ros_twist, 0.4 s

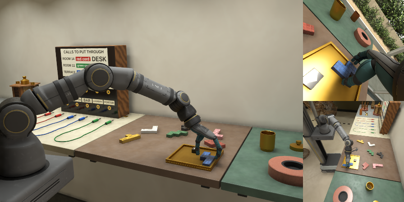R 398 -512 893, -2 1 -100, -20 -98 0, 57, tips 13 5 105, 20 74 105, 6 74 105. Base. Camera -571 -601 1302, 93 28 -21, 29 -96 -3

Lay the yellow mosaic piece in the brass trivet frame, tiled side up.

twist: {linear: {x: 0.014, y: 0.033, z: 0.042}, angular: {x: 0.00, y: 0.00, z: 0.25}}
gripper: {position: 0.063}
thumb: {thumb_x: 0.000, thumb_y: -0.008, thumb_z: 0.000}
index: {index_x: 0.000, index_y: 0.008, index_z: 0.000}
middle: {middle_x: 0.000, middle_y: 0.006, middle_z: 0.000}
cmd_vel: {linear: {x: 0.000, y: 0.000}, angular: {z: 0.000}}
